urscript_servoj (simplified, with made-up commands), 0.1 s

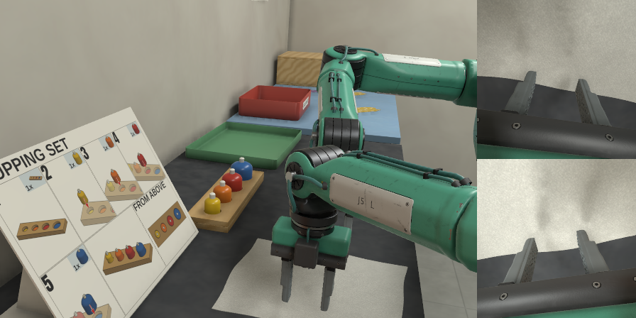R joints 95 -9 -101 90 94 -78 12, 434 194 40, 0 0 -100, 100 -6 0, 50. L joints 86 79 -93 123 85 -84 -49, 449 397 42, 1 0 -100, -100 6 -1, 50. Torso joints 536. Base. Camera 386 1045 478, 25 -91 -32, -96 -28 3
right: servoj([1.6573, -0.1522, -1.7668, 1.5788, 1.6488, -1.3623, 0.2090])
right: rq_move(139)
left: servoj([1.5083, 1.3756, -1.6276, 2.1457, 1.4889, -1.4704, -0.8529])
left: rq_move(139)
set_torso([0.536])
set_base([0.000, 0.000, 0.0000])

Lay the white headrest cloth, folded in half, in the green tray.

right: servoj([1.6255, -0.1595, -1.7925, 1.5673, 1.6199, -1.3430, 0.2094])
left: servoj([1.4670, 1.3685, -1.6437, 2.1375, 1.4528, -1.4267, -0.8408])
set_base([0.000, 0.000, 0.0004])
